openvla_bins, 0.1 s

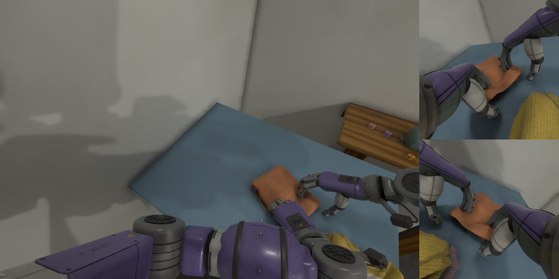R 301 182 533, -20 72 66, -69 -59 43, 59, tips 15 10 124, 21 84 125, 4 84 125, -12 84 121. L 219 225 493, 21 55 81, 25 77 -59, 59, tips 15 -10 125, 21 -84 125, 4 -84 125, -13 -84 122. Base. Head 8 48. Camera 545, 0 -67 -74

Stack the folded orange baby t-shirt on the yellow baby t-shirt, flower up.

128 129 129 131 125 130 156 128 128 128 128 128 128 128 128 128 128 128 128 128 128 129 133 127 129 157 128 128 128 128 128 128 128 128 128 128 128 128 128 128 128 128 128
